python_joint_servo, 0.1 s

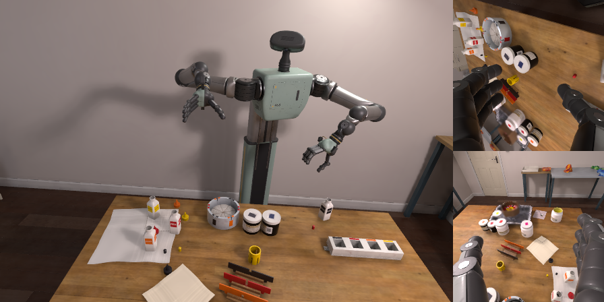R joints 87 126 -58 135 -46 -9 -155, 437 -560 608, 92 -22 -34, -22 -97 3, 126, tips 0 -75 145, 23 74 147, 0 74 147, -23 74 147. L joints 73 37 -70 112 -69 3 60, 474 -11 320, -2 -60 -80, 19 79 -59, 78, tips 0 51 145, 23 -44 147, 0 -44 147, -23 -44 147. Torso joints 833. Base. Camera 1402 -809 1007, -82 30 -49, 32 95 5
right.servo_j([1.512, 2.201, -1.009, 2.351, -0.799, -0.156, -2.702])
right.gripper.move(0.126)
right.move_thumb(0.000, -0.075, 0.145)
right.move_index(0.023, 0.074, 0.147)
right.move_middle(0.000, 0.074, 0.147)
right.move_ring(-0.023, 0.074, 0.147)
left.servo_j([1.269, 0.653, -1.220, 1.951, -1.208, 0.060, 1.043])
left.gripper.move(0.078)
left.move_thumb(0.000, 0.051, 0.145)
left.move_index(0.023, -0.044, 0.147)
left.move_middle(0.000, -0.044, 0.147)
left.move_ring(-0.023, -0.044, 0.147)
torso.move(0.833)
base.move(0.000, 0.000, 0.000)

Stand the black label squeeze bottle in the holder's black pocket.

right.servo_j([1.512, 2.201, -1.009, 2.350, -0.799, -0.155, -2.702])
left.servo_j([1.312, 0.609, -1.306, 1.947, -1.223, -0.013, 0.775])
left.gripper.move(0.073)
left.move_thumb(0.000, 0.050, 0.145)
left.move_index(0.023, -0.042, 0.147)
left.move_middle(0.000, -0.042, 0.147)
left.move_ring(-0.023, -0.042, 0.147)
